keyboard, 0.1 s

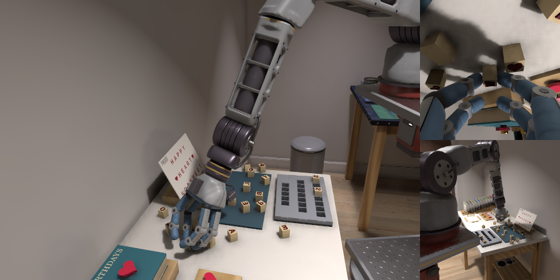R -80 458 512, -47 79 -39, 64 0 -77, 17, tips 18 -16 147, 18 17 147, -18 17 146, -18 -16 147. Base. Camera 491, -2 40 92, 100 6 0

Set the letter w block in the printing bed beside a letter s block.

> r1 x16 thumb 0 -1 -1 index 0 2 -1 middle 0 2 -1 ring 0 -2 -1
